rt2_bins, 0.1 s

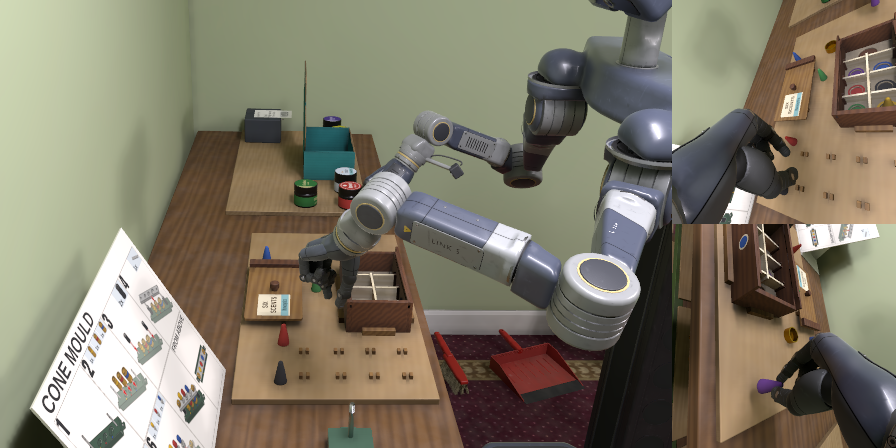R 424 -263 72, 26 -22 -94, 64 77 0, 0, tips 15 37 125, 16 57 126, 7 44 69, -10 41 61, -22 40 55. L 539 191 147, 0 0 -100, -58 82 0, 7, tips 15 -31 124, 16 -62 125, 6 -44 74, -10 -40 66, -21 -39 60. Base. Camera 602 1225 755, -5 -91 -42, -100 4 4

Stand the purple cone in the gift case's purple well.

0 128 128 128 128 128 128 255 128 128 128 128 128 128 128 128 126 128 129 127 128 129 127 128 128 128 128 128 128 237 128 128 128 128 128 128 128 128 128 128 128 128 128 128 128 128 128 128
